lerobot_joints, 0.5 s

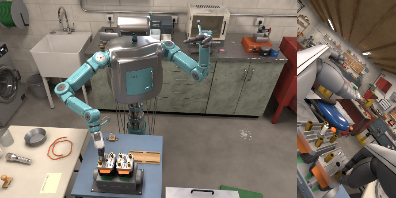R joints 52 62 -56 98 48 -59 42, 535 -370 985, 0 1 -100, 100 -8 0, 1, tips 15 35 125, 16 58 125, 7 45 71. L joints 75 22 -5 108 56 -69 85, 512 151 1552, 27 -96 5, -92 -28 -27, 96, tips 15 12 123, 21 -106 124, 4 -106 125. Torso joints 392. Base. Camera 1383 -418 2015, -73 28 -62, 36 93 0
{"right_j1.pos": 52.0, "right_j2.pos": 62.2, "right_j3.pos": -55.9, "right_j4.pos": 98.4, "right_j5.pos": 47.5, "right_j6.pos": -58.9, "right_j7.pos": 42.5, "right_grip.pos": 1, "right_thumb_x.pos": 15.4, "right_thumb_y.pos": 35.0, "right_thumb_z.pos": 124.6, "right_index_x.pos": 15.9, "right_index_y.pos": 57.7, "right_index_z.pos": 125.1, "right_middle_x.pos": 6.7, "right_middle_y.pos": 44.8, "right_middle_z.pos": 71.0, "left_j1.pos": 74.8, "left_j2.pos": 22.0, "left_j3.pos": -4.5, "left_j4.pos": 107.5, "left_j5.pos": 55.7, "left_j6.pos": -68.6, "left_j7.pos": 85.5, "left_grip.pos": 100, "left_thumb_x.pos": 15.1, "left_thumb_y.pos": 11.9, "left_thumb_z.pos": 123.1, "left_index_x.pos": 21.2, "left_index_y.pos": -105.6, "left_index_z.pos": 124.3, "left_middle_x.pos": 4.1, "left_middle_y.pos": -106.1, "left_middle_z.pos": 125.3, "t1.pos": 392.0, "forward.pos": 0.0, "left.pos": 0.0, "turn_left.pos": 0.0}

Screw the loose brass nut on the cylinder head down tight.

{"right_j1.pos": 52.0, "right_j2.pos": 62.2, "right_j3.pos": -55.9, "right_j4.pos": 98.5, "right_j5.pos": 47.5, "right_j6.pos": -58.9, "right_j7.pos": 42.5, "right_grip.pos": 7, "right_thumb_x.pos": 4.8, "right_thumb_y.pos": 32.7, "right_thumb_z.pos": 124.6, "right_index_x.pos": 25.6, "right_index_y.pos": 61.3, "right_index_z.pos": 125.3, "right_middle_x.pos": 6.7, "right_middle_y.pos": 44.8, "right_middle_z.pos": 70.1, "left_j1.pos": 74.8, "left_j2.pos": 21.9, "left_j3.pos": -4.5, "left_j4.pos": 107.5, "left_j5.pos": 55.6, "left_j6.pos": -68.6, "left_j7.pos": 85.5, "left_grip.pos": 100, "left_thumb_x.pos": 15.1, "left_thumb_y.pos": 11.9, "left_thumb_z.pos": 123.1, "left_index_x.pos": 21.2, "left_index_y.pos": -105.6, "left_index_z.pos": 124.3, "left_middle_x.pos": 4.1, "left_middle_y.pos": -106.1, "left_middle_z.pos": 125.3, "t1.pos": 392.0, "forward.pos": -0.1, "left.pos": 0.0, "turn_left.pos": 0.0}
